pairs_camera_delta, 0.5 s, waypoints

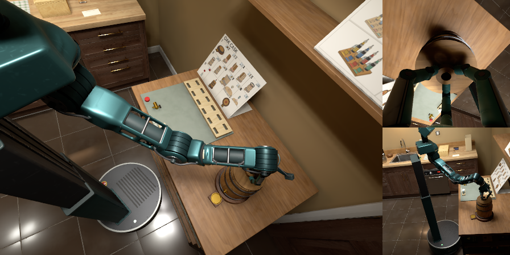R 239 175 733, -12 49 86, -88 34 -32, 33, tips 0 -25 152, 21 12 151, -22 12 152. Base. Camera 925, 12 -49 -86

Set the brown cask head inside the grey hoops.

position x=-1 y=+3 z=+5 rotation rx=+0.0 ry=+0.0 rz=+0.0 grip=-15 thumb thumb_x=+0 thumb_y=+28 thumb_z=-15 index index_x=-35 index_y=-18 index_z=-23 middle middle_x=+36 middle_y=-16 middle_z=-23 | base forward=+0 left=+0 turn_left=+0.0
